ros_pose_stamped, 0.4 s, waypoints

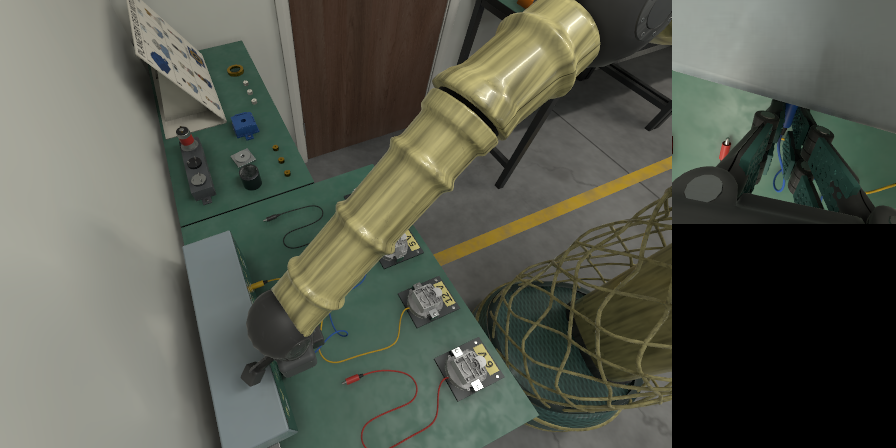R 895 153 61, 0 0 -100, 36 -93 0, 10. Camera 822 284 720, 0 -55 -84, -100 4 -2
pose: {position: {x: 0.8954, y: 0.1526, z: 0.0609}, orientation: {x: 0.984, y: 0.181, z: 0.001, w: 0.000}}
gripper: {position: 0.0103}

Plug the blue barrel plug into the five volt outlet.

pose: {position: {x: 0.9115, y: 0.1582, z: 0.0606}, orientation: {x: 0.984, y: 0.180, z: 0.001, w: 0.000}}
gripper: {position: 0.0005}
